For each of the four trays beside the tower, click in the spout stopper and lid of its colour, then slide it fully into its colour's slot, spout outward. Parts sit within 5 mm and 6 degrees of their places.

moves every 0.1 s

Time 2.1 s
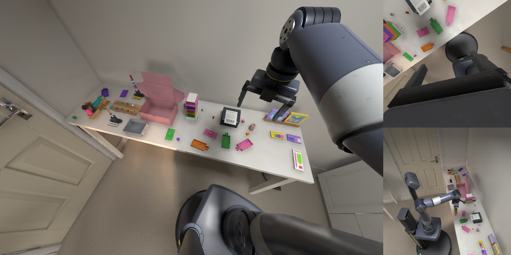C556 R555584324500600499585499447110e548522239 E532556

hold
E490498
E465492
E432485
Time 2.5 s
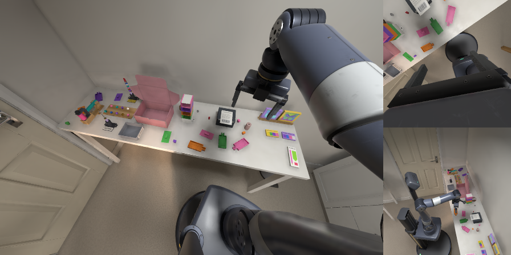C555 R548584327500600499589499454110e547523243 E527555

E407479
E399477
R501500500 E411480
E442487
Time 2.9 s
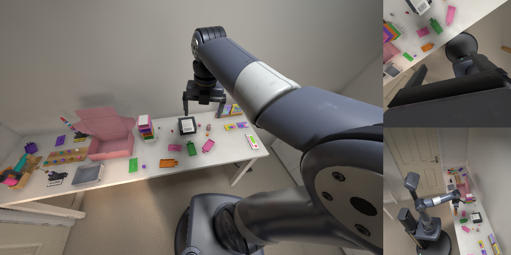C550 R506586338501600499600499493110e539524260 E504549

hold
R501499499
hold
hold
hold
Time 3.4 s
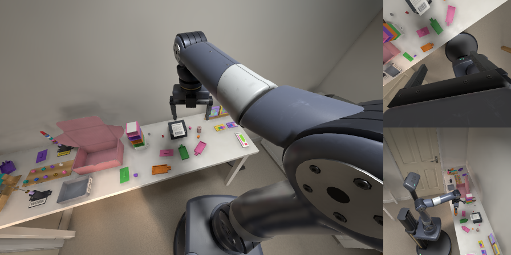C549 R500586337501600499600499499110e537525262 E500549

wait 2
B500503501
B500510503
B500518506
B500526508
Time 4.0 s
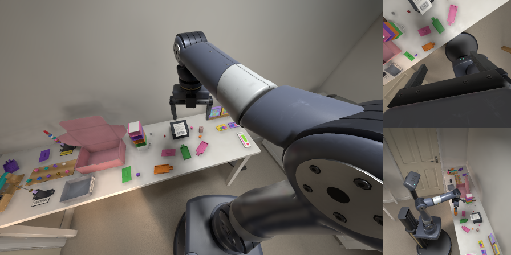C549 R499586337501600499600499499110e537525262 E500549

R499500500 B500534510
B500540512
B500546514
B500552516
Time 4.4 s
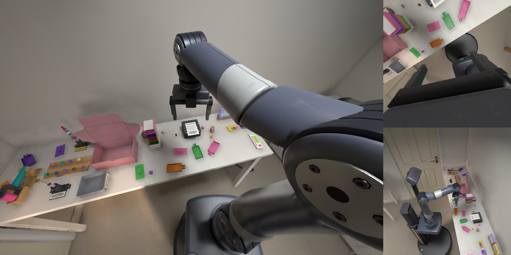C549 R499586337501600499600499499110e537525262 E500549

B500558518
B500561519
B499564520
B499567521
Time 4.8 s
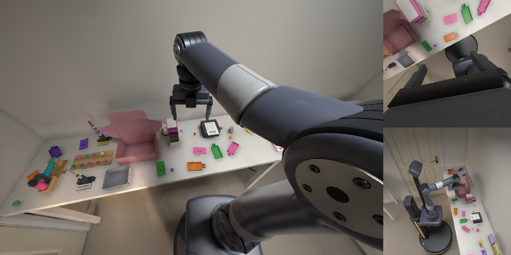C549 R499586337501600499600499499110e537525262 E500549

B499570522
B499571522
B499570522
B500569522
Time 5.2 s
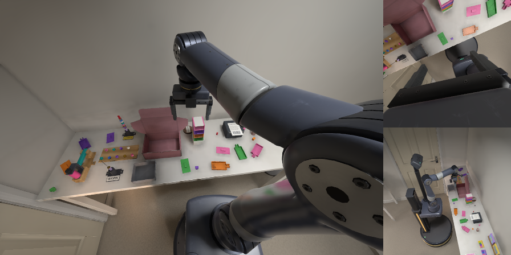C549 R500586337501600499600499499110e538525262 E500549

B500567521
B500565520
B499561519
B499558519
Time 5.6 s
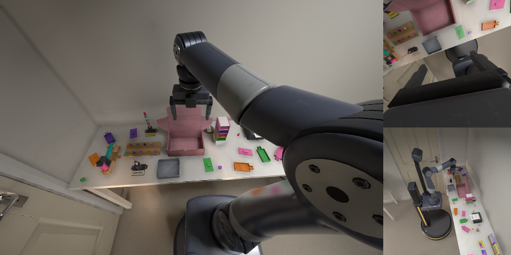C549 R500586337501600499600499499110e535525262 E500549

B500553517
B500548515
B500541512
B500534510
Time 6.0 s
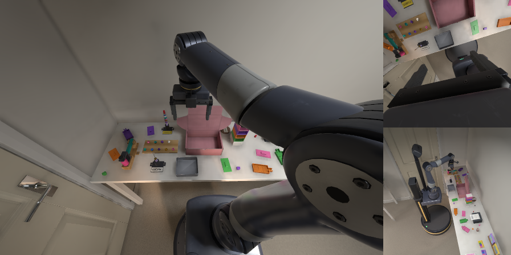C549 R500586337501600499600499499110e538525262 E500549

B500527509
B500520506
B500512504
hold
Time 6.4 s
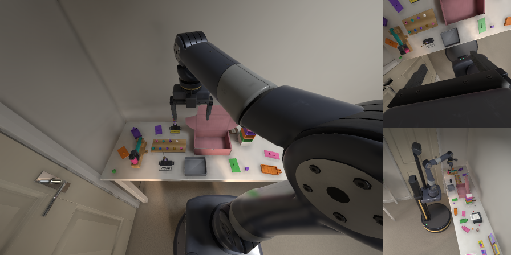C549 R500586337501600499600499499110e538525262 E500549

hold
R500501500500500500460
R490506499500498500460
R478512498500497501460
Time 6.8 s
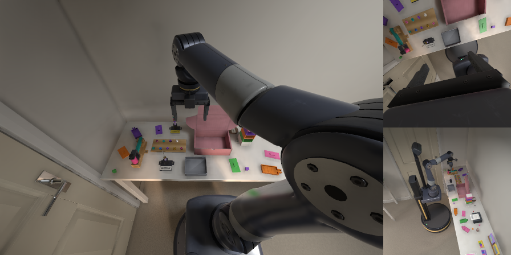C549 R496588337501600499600499501090e536525264 E500549

R468518497500496501460
R461523496500494500460
R457526495500493500463
R456526495500494501500
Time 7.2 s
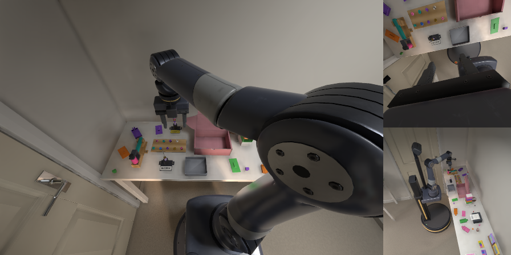C549 R481597336501600499600499509059e532525269 E500549

R456526495500494501500
R455526495500493501500
R456525496500493501500
R456525496500494501500
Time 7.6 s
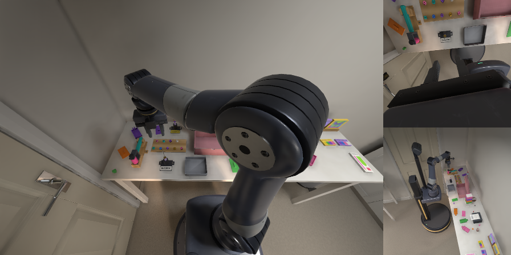C549 R461609334501600499598499519040e521528277 E500549

R456525495500494501500
R456526495500493501500
R456525496500493501500
R455526496500493501500
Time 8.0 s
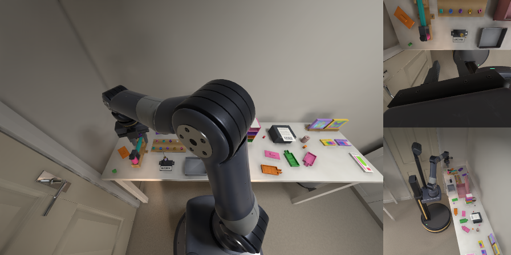C549 R441620332500600499596500529040e506534284 E500549

R456525495501494500500
R457525495501494500500
R456526495500493501500
R456525496500493501500
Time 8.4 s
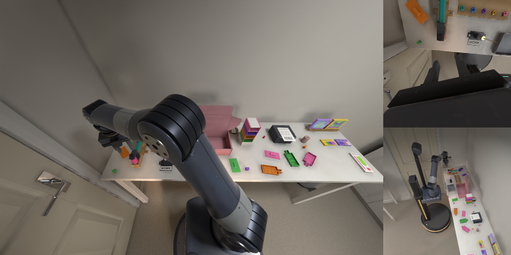C549 R421632330501600500592499538040e490544289 E500549

R456525495500494501500
R457526495500494501500
R457527496500493501500
R458528496500494501500
